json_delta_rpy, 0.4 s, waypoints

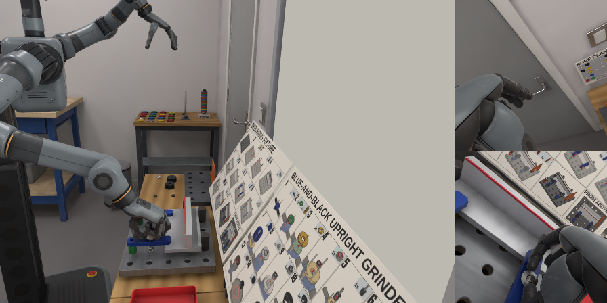R 310 -623 892, -1 0 -100, 95 -30 -1, 9, tips 17 28 108, 25 62 109, 6 45 65, -13 42 58. L 511 32 1384, 0 0 -100, -100 0 0, 96, tips 17 13 122, 29 -106 123, 6 -107 125, -18 -107 121. Base. Camera 160 -1385 1412, 41 85 -32, 91 -42 4

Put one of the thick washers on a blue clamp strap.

{"right": {"position": {"x": 0.1, "y": 0.3, "z": -1.6}, "grip": 0.00, "thumb": {"thumb_x": 1.3, "thumb_y": 4.0, "thumb_z": -1.9}, "index": {"index_x": 0.0, "index_y": -3.7, "index_z": -1.4}, "middle": {"middle_x": 0.0, "middle_y": 0.0, "middle_z": -0.1}, "ring": {"ring_x": 0.2, "ring_y": -0.7, "ring_z": 0.7}}, "left": {"position": {"x": 0.3, "y": 0.4, "z": -0.1}, "rotation": {"roll": 0.0, "pitch": -0.1, "yaw": 0.0}}, "base": {"forward": 0.1, "left": 0.0, "turn_left": 0.0}}
